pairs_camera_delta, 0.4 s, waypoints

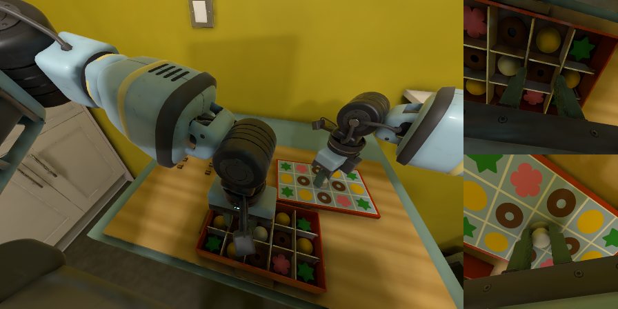R 254 72 464, 0 72 69, 84 -38 40, 24. L 18 149 359, 0 72 69, -96 -18 19, 40. Base. Head 15 44. Camera 410, 0 -72 -69

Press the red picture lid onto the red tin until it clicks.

R: position x=+0 y=-11 z=-12 grip=-24 | L: position x=+0 y=-2 z=-2 rotation rx=+0.0 ry=+0.0 rz=+0.1 | base forward=+0 left=+0 turn_left=+0.0
